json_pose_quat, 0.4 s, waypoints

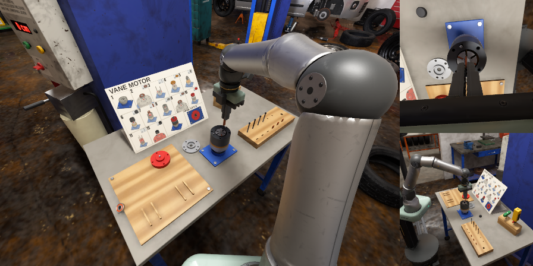R 555 75 197, -1 0 -100, -76 -65 1, 2. Base. Head 2 45. Camera 13 154 645, 70 3 -71, 4 -100 0
{"arm": {"position": [0.555, 0.075, 0.197], "rotation": [0.002, 0.909, -0.418, -0.002], "gripper": 0.002}, "base": [0.000, 0.000, 0.000], "head": [0.038, 0.788]}

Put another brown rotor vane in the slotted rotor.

{"arm": {"position": [0.555, 0.075, 0.186], "rotation": [-0.003, 0.908, -0.418, -0.005], "gripper": 0.000}, "base": [0.000, 0.000, 0.001], "head": [0.035, 0.789]}
